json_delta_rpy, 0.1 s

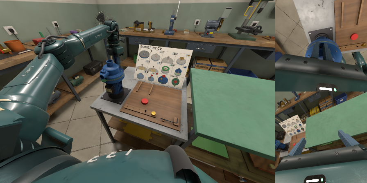R 214 -502 483, 86 4 -50, -3 -99 -14, 110. L 602 357 212, 0 -1 -100, -41 -91 1, 14. Base. Head 20 42. Camera 107 29 497, 69 26 -68, 35 -94 0

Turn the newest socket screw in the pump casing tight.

{"left": {"position": {"x": -0.3, "y": 1.5, "z": -0.4}, "rotation": {"roll": 0.0, "pitch": -0.1, "yaw": 12.8}, "grip": 0.22}}
